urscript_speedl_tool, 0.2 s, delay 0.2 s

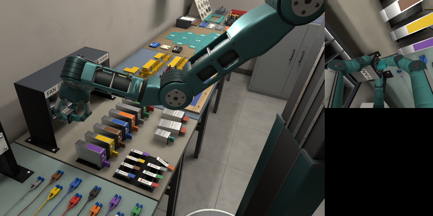R -268 522 668, -23 97 9, 14 13 -98, 34, tips 0 -26 151, 20 11 150, -24 14 152. Base. Camera 684, 4 58 82, 100 -7 0

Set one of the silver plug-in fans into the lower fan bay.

speedl(in_tool([-0.062, -0.041, 0.019, 0.00, 0.00, -0.02]), a=5)
rq_move(222)
set_thumb([0.000, 0.000, 0.000])
set_index([0.002, 0.003, 0.006])
set_middle([0.000, 0.000, 0.000])
set_base([0.000, 0.000, 0.00])
